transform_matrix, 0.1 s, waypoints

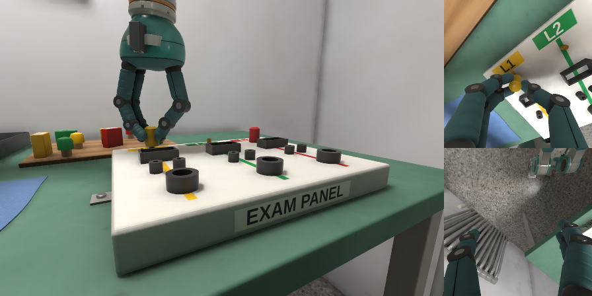R 334 -286 155, 0 0 -100, 0 100 0, 126, tips 0 -75 146, 12 74 147, -12 74 147. L 451 197 63, -1 7 -100, 3 -100 -7, 7, tips 0 11 144, 12 -15 146, -12 -11 146. Base. Head 14 12. Camera 178 23 100, 95 24 -20, 25 -97 0
right matrix: -1.000 0.000 0.000 0.334 0.000 1.000 0.000 -0.286 0.000 0.000 -1.000 0.155; gripper: 0.126; thumb: 0.000 -0.075 0.146; index: 0.012 0.074 0.147; middle: -0.012 0.074 0.147
left matrix: 1.000 0.026 -0.006 0.451 0.027 -0.997 0.068 0.197 -0.004 -0.068 -0.998 0.063; gripper: 0.007; thumb: 0.000 0.011 0.144; index: 0.012 -0.015 0.146; middle: -0.012 -0.011 0.146
base: 0.000 0.000 0.000
head: 0.249 0.202

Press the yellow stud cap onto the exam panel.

left matrix: 1.000 0.026 -0.003 0.451 0.026 -0.998 0.063 0.197 -0.001 -0.063 -0.998 0.056; gripper: 0.000; thumb: 0.000 -0.019 0.125; index: 0.012 0.014 0.130; middle: -0.012 0.015 0.132
head: 0.247 0.202
